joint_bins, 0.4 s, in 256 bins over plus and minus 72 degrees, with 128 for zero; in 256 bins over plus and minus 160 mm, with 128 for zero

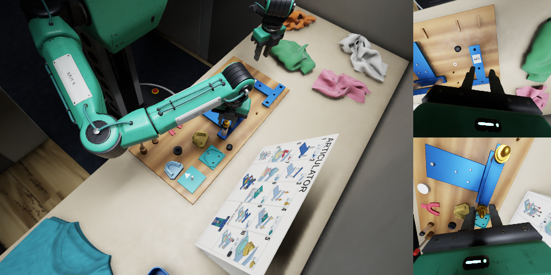R joints 76 22 -73 92 77 -101 129, 605 -54 906, 0 0 -100, 88 47 0, 32. L joints 98 53 -95 113 94 -90 39, 534 254 951, 0 1 -100, 35 94 1, 33. Torso joints 570. Base. Camera 805 -487 1612, -26 42 -87, 77 63 7

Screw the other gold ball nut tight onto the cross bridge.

132 129 123 128 131 131 49 73 128 128 128 128 128 128 128 77 128 128 128 128
